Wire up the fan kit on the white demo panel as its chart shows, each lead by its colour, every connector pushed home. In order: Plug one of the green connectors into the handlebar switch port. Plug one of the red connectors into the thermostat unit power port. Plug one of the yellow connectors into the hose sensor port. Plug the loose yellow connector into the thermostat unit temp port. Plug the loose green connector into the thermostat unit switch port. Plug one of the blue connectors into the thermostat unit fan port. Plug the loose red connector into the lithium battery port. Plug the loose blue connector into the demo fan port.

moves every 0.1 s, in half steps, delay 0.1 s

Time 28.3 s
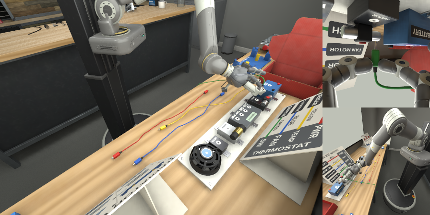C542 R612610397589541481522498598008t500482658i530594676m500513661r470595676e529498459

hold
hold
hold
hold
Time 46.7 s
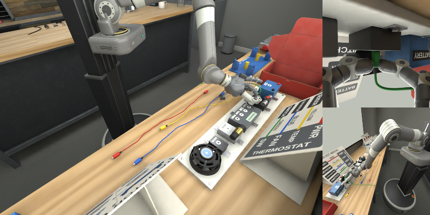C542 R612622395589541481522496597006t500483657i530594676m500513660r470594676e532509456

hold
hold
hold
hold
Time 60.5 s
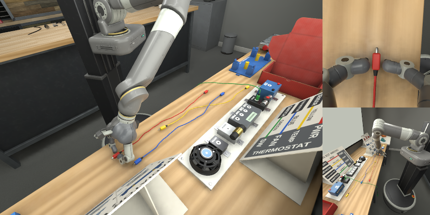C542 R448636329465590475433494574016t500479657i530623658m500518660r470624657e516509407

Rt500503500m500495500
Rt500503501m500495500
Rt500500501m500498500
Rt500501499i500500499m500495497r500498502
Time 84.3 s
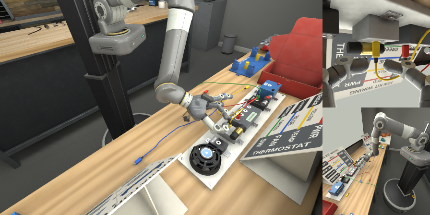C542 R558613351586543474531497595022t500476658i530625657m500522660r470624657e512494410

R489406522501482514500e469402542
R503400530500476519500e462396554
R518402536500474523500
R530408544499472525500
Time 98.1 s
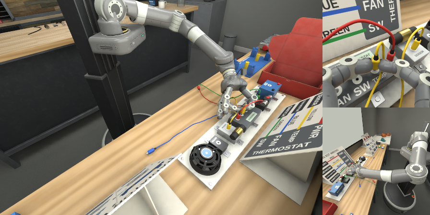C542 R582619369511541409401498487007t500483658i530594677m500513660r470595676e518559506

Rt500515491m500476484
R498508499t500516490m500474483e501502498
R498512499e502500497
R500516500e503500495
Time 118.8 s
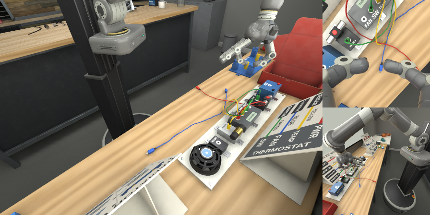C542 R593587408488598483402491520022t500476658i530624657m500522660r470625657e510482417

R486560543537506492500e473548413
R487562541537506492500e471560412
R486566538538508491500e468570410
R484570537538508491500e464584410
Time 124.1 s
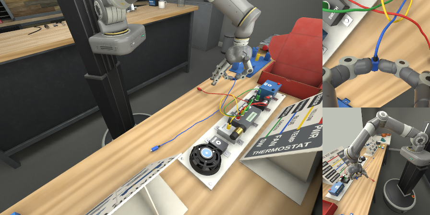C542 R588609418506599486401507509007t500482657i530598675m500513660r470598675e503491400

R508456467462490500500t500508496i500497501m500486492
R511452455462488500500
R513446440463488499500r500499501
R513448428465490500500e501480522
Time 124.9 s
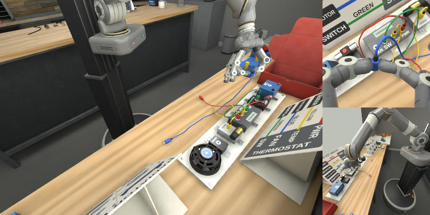C542 R593590391513577437401507488007t500482657i530594676m500513660r470594677e506481412

R509518466462488498500
R506532471463490499500
R504546474463490499500e545554523
R503562480466490498500e545566518
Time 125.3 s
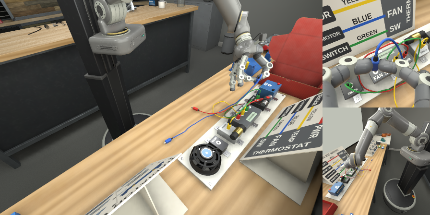C542 R595594383519557420402502478007t500482657i530594676m500513660r470594677e514489417

R503574488472492499500e544574520
R501570494484494500500
R498556499491496499500
R496536500
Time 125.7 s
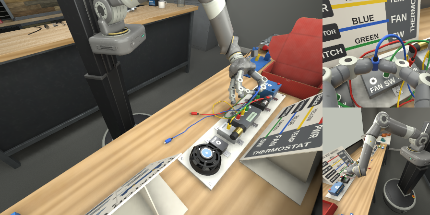C542 R596608380524542412404498473007t500482657i530594676m500513660r470594677e522502420

R499516502500500500500m500488493
Rt500504498i500499501m500492496
Rm500493497
hold
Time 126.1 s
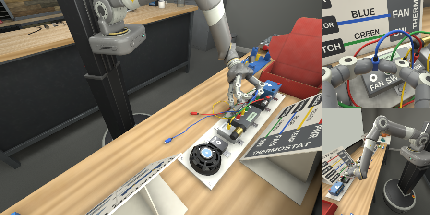C542 R595611380524541412404498473007t500482657i530594676m500513660r470594677e522504421

R498506499t500506497i500502499m500490494r500502499
R500516500503500499500t500507497i500502499m500487493r500501499
R501522503505500499500t500508497i500501499
R499524502505498499500
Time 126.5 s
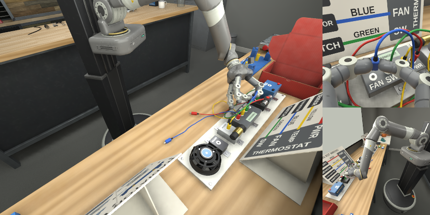C542 R595613380524542413404499473007t500482657i530595676m500513660r470595676e523505420

R500522500505498499500t500508496m500486492
R500518500t500510495m500483490
R500514500t500511494m500481488
R500514500t500513493m500479487e504516498
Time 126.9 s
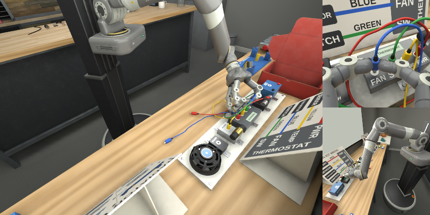C542 R595617381526545414404501472007t500483657i530595676m500513660r470595676e523507420

R501514498t500515492m500476485e504518498
R500514496t500516491m500474483e504516500
R499512497r500499501
hold
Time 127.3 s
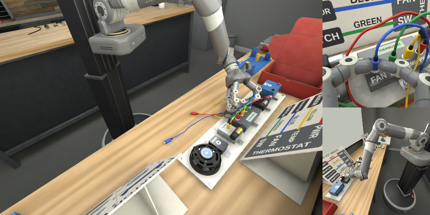C542 R595619381527545415404502471006t500483657i530595676m500512660r470595676e523508419

R501508498498502503500
hold
hold
R501512498
R501516498
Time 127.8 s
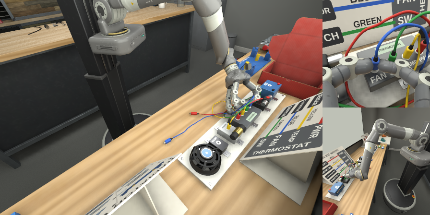C542 R595619381526545415404502471006t500483657i530595676m500512660r470595676e523509419

R501520498
R501522498
R499524497
R500526496
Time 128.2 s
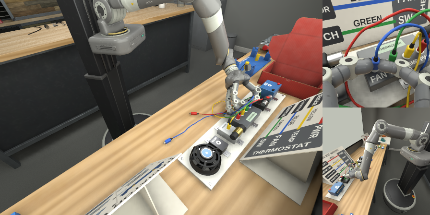C542 R595620381527544414404502471006t500483657i530595676m500513660r470595676e523510419

R500524496
hold
hold
hold
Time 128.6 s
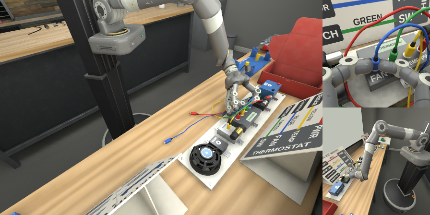C542 R595621381527545415404502471006t500483657i530595676m500513660r470595676e523511419

R499514497
R499508497
R499502497
R499498497
R501498498
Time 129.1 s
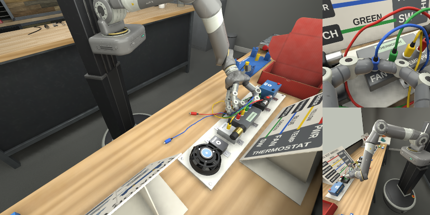C542 R595621381526545415404501471006t500483657i530595676m500512660r470595676e523510419

R501498498
hold
hold
hold
R501500498t500514492i500502499m500477485r500503499
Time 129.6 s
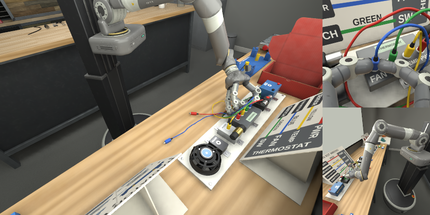C542 R595621381526545415404501471006t500483658i530595676m500512660r470595676e523510419

Rt500506496i500513494m500489492r500514492
R498500499t500497500i500522487m500504498r500523486
R497502498t500493501i500521487m500509500r500519488
R497502498t500493501i500516489m500510500r500516489
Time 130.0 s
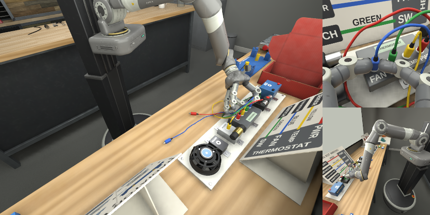C542 R595621381526545414404501471012t500480658i530613666m500515659r470614665e523510419

Rt500494501i500511491r500511491
Rt500495500m500503500r500507494
hold
Rm500499500r500503497
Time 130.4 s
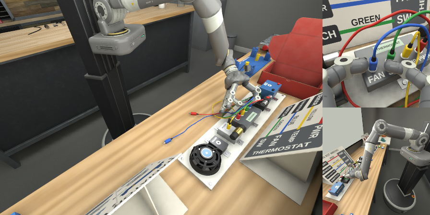C542 R594621380526545414404501471024t500475658i530624657m500522660r470622660e523509419

hold
R502500504t500499500
R502490513
R500476526502500501500t500500501r500504496
R494456541505494503500t500501501e485452498
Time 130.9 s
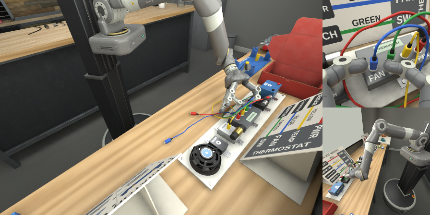C542 R595618383526545415404501471024t500474658i530624657m500522660r470622660e523507420

R484440546510486506500
R473432540515478507500t500502500
R467430534518472509500
R466434526517470510500e421404464
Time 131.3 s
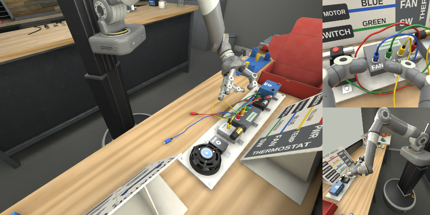C542 R590604393537555425410500456023t500475658i530624657m500522660r470622660e512487416

R467442520516468512500e417416463
R467450515515466514500e417424468
R468454513513466513500e415432474
R469460509512466512500
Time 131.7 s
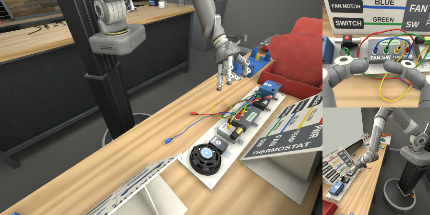C542 R583592397548566442424498435022t500476658i530624657m500522660r470622660e494470410

R470464507510464511500
R471466506510464511500
R472470504509464512500
R475474503507464511500
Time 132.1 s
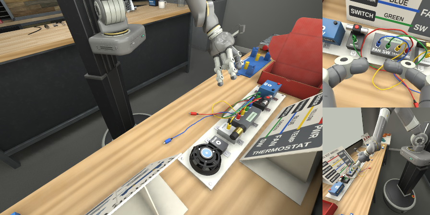C542 R577585399556573460445497417022t500476658i530624657m500522660r470622660e478459409

R475476503505464510500
R475478503505462510500
R476480502505462508500
R477482500503462507500
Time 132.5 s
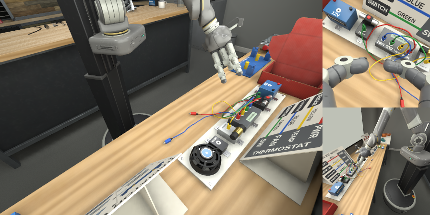C542 R572580400559578478470496405022t500476658i530624657m500522660r470622660e466451412

R478484498502462508500
R478488498502462508500
R478488501500464507500
R478490498500464507500
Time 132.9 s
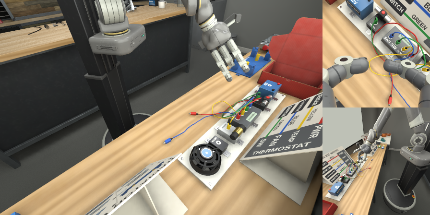C542 R567577400558581495499495400022t500476658i530624657m500522660r470622660e463447419

R480492497501462505500
R480494497501462505500
R479496496499464506500
R482496498498464503500
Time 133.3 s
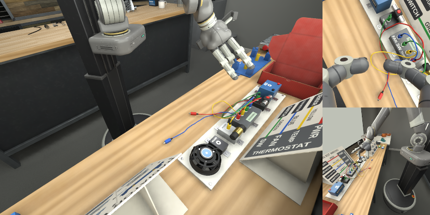C542 R562575400554584511528495404022t500476658i530624657m500522660r470622660e462446419

R482498498500464504500
R483498494500462504500
R484498495498462503500
R482500498498464503500
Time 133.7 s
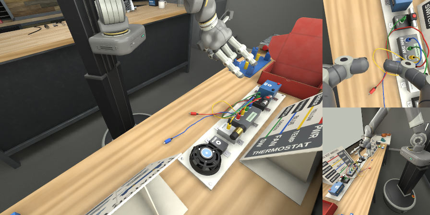C542 R558575400546585525554495416022t500476658i530624657m500522660r470622660e461448415

R482502498498464503500
R486502496499464502500
R486504496499464502500
R484504495498462503500
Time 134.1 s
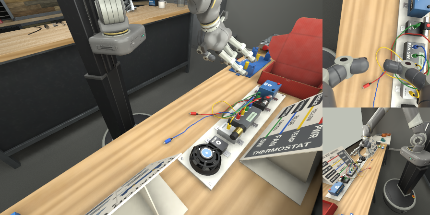C542 R554575399536586535576494435022t500476658i530624657m500522660r470622660e462451410

R483504497498462503500
R486506496499464502500
R486508496499464502500
R484510495497464501500
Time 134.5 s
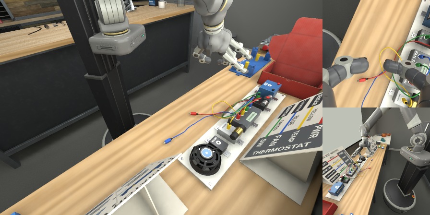C542 R550577399524587542591495460022t500476658i530624657m500522660r470622660e464455405

R484510495497462501500
R487510494499462502500
R487514494499464502500
R487514494497464501500
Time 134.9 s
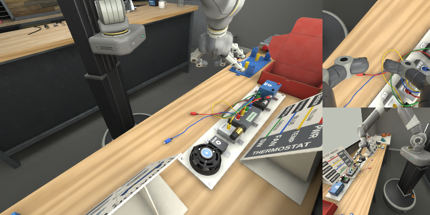C542 R547579397511588546599494488022t500476658i530624657m500522660r470622660e467460400

R486514496497462501500
R487516494500464500500
R488518493500464500500
R486520492497462501500
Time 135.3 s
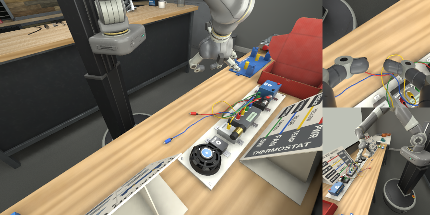C542 R543583396498588547598494517022t500476658i530624657m500522660r470622660e471465397

R488522493497462501500
R488524493497464501500
R489526491498464499500
R489528491498464499500
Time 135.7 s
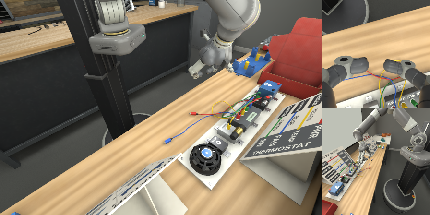C542 R540588394485589543589494545022t500476658i530624657m500522660r470622660e475470395

R489532491498464499500
R490534489498462499500
R489536487497462501500
R489540487497464501500
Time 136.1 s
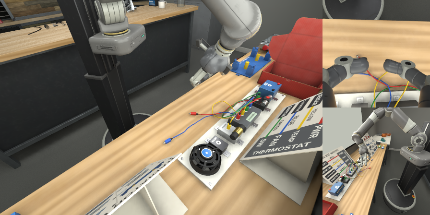C542 R537596391474590536572494569022t500476658i530624657m500522660r470622660e480475393

R491544488498464499500
R492546486498462499500
R493550484498462499500
R493556484498464499500
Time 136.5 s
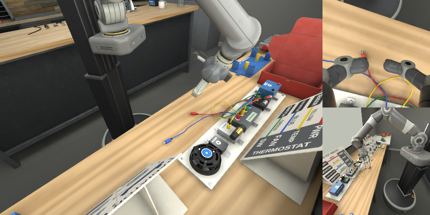C542 R535606388465590527550493587022t500476658i530624657m500522660r470622660e486482392

R493562484498464499500
R493564484498468499500
R497560486498474499500
R497550489498482499500
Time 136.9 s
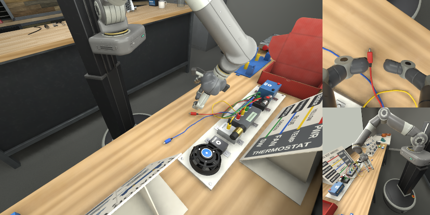C542 R534620384460590517527493596022t500476658i530624657m500522660r470622660e492490390

R499540495498488499500
R499522497
hold
hold
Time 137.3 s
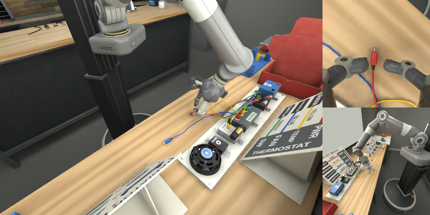C542 R534626383460590515522494597022t500476658i530624657m500522660r470622660e494494390

hold
R499512502501502498500
R499524502e498520487
R497530501500504500500
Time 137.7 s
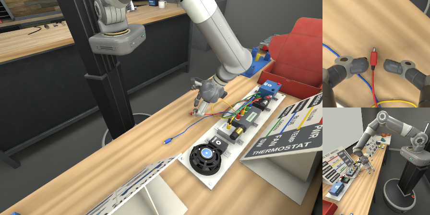C542 R533629384460590515523493597022t500476658i530624657m500522660r470622660e493496389

R498528499500504500500
R499526502
R502522501
R500518500
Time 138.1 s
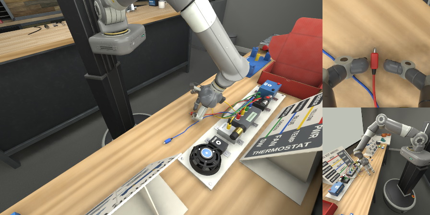C542 R533635384460590516524493597022t500476658i530624657m500522660r470622660e495500387

R500512500
R500506500r500505495
Rr500505495
Rr500506495
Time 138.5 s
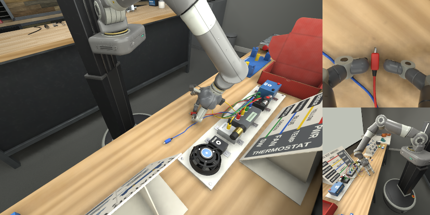C542 R533636383461591516524493597022t500477657i530624657m500522660r470623659e495501387

hold
Rt500503501m500496500r500501498
Rt500504501m500495500r500499501
Rm500495500
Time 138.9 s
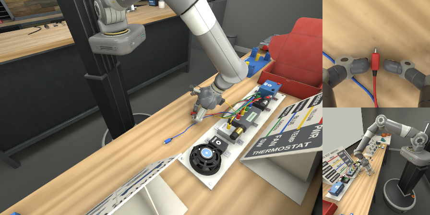C542 R533636383461591516525494597017t500478657i530624657m500519660r470626656e495501387

Rt500503501m500495500
Rt500503501m500495500r500499501
Rm500495500
Rt500499500m500499499
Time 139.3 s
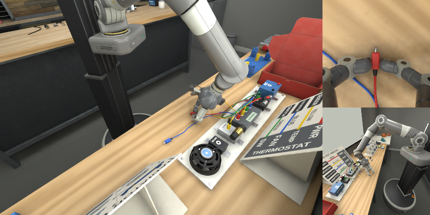C542 R533636383461591516524494597010t500481658i530624657m500514661r470625657e495501387

Rt500502498i500497503m500495496r500497503
Rt500505497i500495505m500490494r500493506
R499504502t500508496i500493506m500487493
Rt500507497i500492506r500492507
